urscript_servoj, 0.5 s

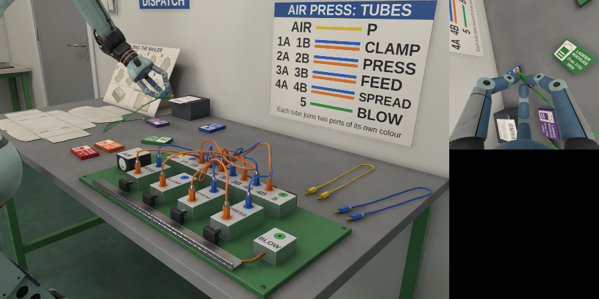R joints -4 37 100 109 -49 131, 554 -140 138, 22 -70 -68, -22 65 -73, 11, tips 0 -17 147, 10 7 145, -10 5 145. Torso joints 292. Base. Camera -435 -1025 406, 79 51 -34, 54 -84 0
servoj([-0.0672, 0.6528, 1.7517, 1.9098, -0.8584, 2.2819])
rq_move(235)
set_thumb([0.000, -0.017, 0.147])
set_index([0.010, 0.007, 0.145])
set_middle([-0.010, 0.005, 0.145])
set_torso([0.292])
set_base([0.000, 0.000, 0.0000])

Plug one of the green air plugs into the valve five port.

servoj([0.0333, 0.6145, 1.7629, 1.8769, -0.8049, 2.2208])
rq_move(255)
set_index([-0.001, 0.005, 0.140])
set_middle([0.000, 0.004, 0.140])
set_base([0.000, 0.000, 0.0001])
